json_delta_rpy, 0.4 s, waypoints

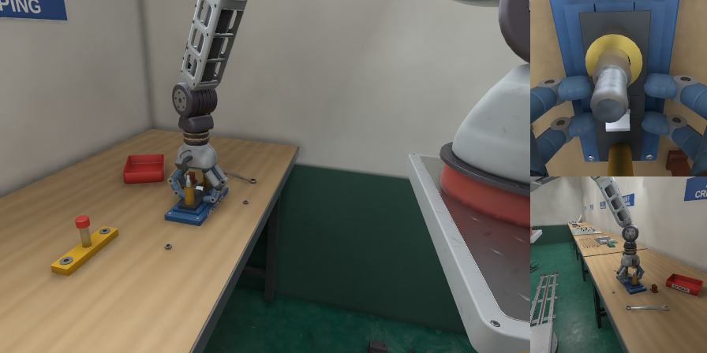R 700 -299 20, 0 0 -100, 100 -1 0, 39, tips 18 -28 131, 18 27 131, -18 27 131, -18 -28 131. Base. Camera 369 401 416, 21 -89 -40, -97 -24 4

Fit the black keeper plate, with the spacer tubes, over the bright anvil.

{"arm": {"position": {"x": 0.0, "y": 0.0, "z": 1.7}, "rotation": {"roll": 0.2, "pitch": 0.4, "yaw": -0.2}, "grip": 0.33, "thumb": {"thumb_x": 0.8, "thumb_y": -1.8, "thumb_z": -0.5}, "index": {"index_x": 0.0, "index_y": 1.3, "index_z": 0.2}, "middle": {"middle_x": 0.0, "middle_y": 1.9, "middle_z": 0.0}, "ring": {"ring_x": 0.0, "ring_y": -1.9, "ring_z": 0.0}}, "base": {"forward": -0.1, "left": 0.0, "turn_left": 0.0}}
